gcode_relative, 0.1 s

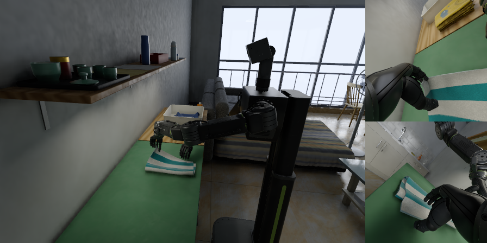R 435 -100 813, 12 44 -89, 23 86 46, 49, tips 13 9 105, 18 70 105, 3 70 105, -11 70 102, -23 72 92. L 612 -38 895, 4 7 -100, -54 84 4, 48, tips 13 -8 105, 17 -69 105, 3 -70 105, -11 -70 102, -23 -72 92. Base. Camera 288 1062 1500, 14 -93 -35, -99 -16 2

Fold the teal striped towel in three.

T1 G91 G1 X0.0 Y0.0 Z0.0 A0.0 B-0.2 C-0.1 S48.6
T2 G91 G1 X0.4 Y-0.1 Z0.3 A0.0 B0.0 C0.0 S48.7
